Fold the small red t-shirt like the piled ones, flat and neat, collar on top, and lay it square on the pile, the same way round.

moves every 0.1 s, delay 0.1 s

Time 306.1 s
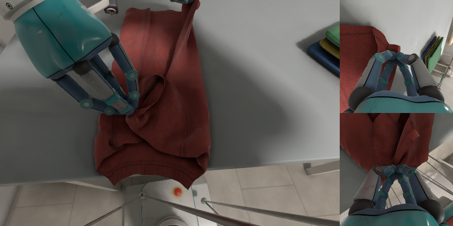C561 R483546279541587473535458417000t500492623i506500624m500505624r495500622e528472299 L511540347567572518544442568001t500507624i508500623m500493623r492500624e425494286 E492560

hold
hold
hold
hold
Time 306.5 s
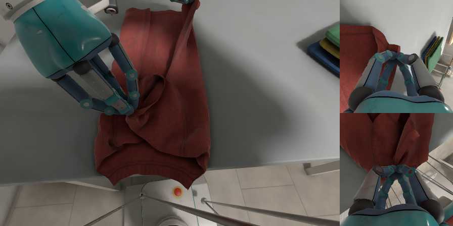C561 R483546279541587473535458417000t500492623i506500624m500505624r495500622e528472299 L511540347567572518544442568001t500507624i508500623m500493623r492500624e425494286 E492560

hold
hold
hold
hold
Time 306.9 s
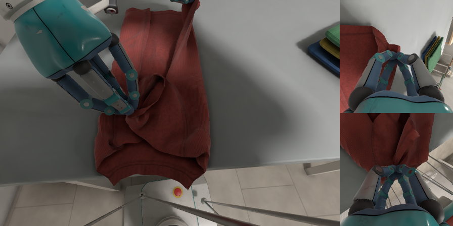C561 R483546279541587473535458417000t500492623i506500624m500505624r495500622e528472299 L511540347567572518544442568001t500507624i508500623m500493623r492500624e425494286 E492560

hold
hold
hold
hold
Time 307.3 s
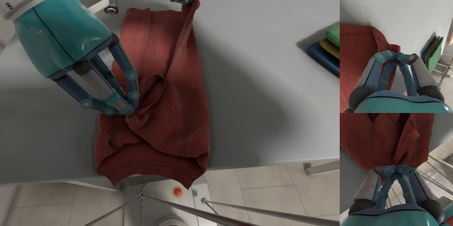C561 R483546279541587473535458417000t500492623i506500624m500505624r495500622e528472299 L511540347567572518544442568001t500507624i508500623m500493623r492500624e425494286 E492560

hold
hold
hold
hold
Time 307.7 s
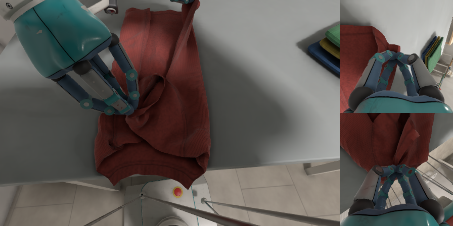C561 R483546279541587473535458417000t500492623i506500624m500505624r495500622e528472299 L511540347567572518544442568001t500507624i508500623m500493623r492500624e425494286 E492560

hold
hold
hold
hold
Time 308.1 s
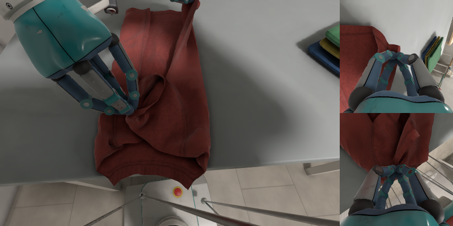C561 R483546279541587473535458417000t500492623i506500624m500505624r495500622e528472299 L511540347567572518544442568001t500507624i508500623m500493623r492500624e425494286 E492560

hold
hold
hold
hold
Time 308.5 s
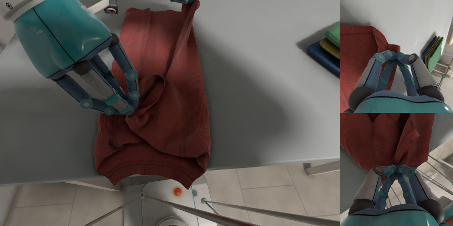C561 R483546279541587473535458417000t500492623i506500624m500505624r495500622e528472299 L511540347567572518544442568001t500507624i508500623m500493623r492500624e425494286 E492560

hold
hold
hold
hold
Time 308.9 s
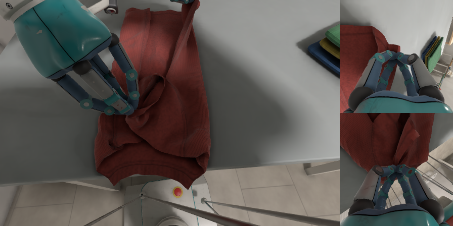C561 R483546279541587473535458417000t500492623i506500624m500505624r495500622e528472299 L511540347567572518544442568001t500507624i508500623m500493623r492500624e425494286 E492560

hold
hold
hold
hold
